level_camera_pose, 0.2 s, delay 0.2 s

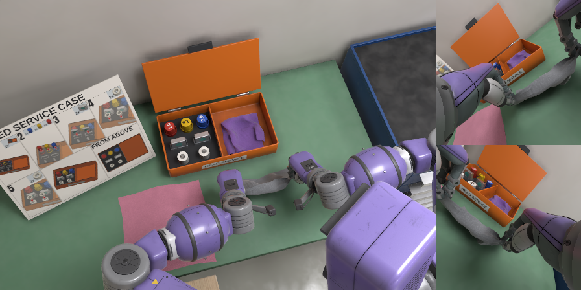R 188 1211 453, -3 100 9, -36 -10 93, 0, tips 14 37 125, 24 50 126, 6 52 126, -10 43 56. L 14 1211 410, -2 99 10, 19 10 -98, 0, tips 15 -36 126, 21 -48 125, 4 -50 126, -12 -47 122. Base. Camera 1300, -2 91 41, 100 3 0
R547803363497600509464490593000t500500500i500500500m500500500r500500500 L503803353498599510519510402000t500500500i500500500m500500500r500500500 B500500500

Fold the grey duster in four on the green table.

R547795364496599513468486594000t502520493i498493497m500492496 L502796353497599514521514403000t502477492i500508497m500507497
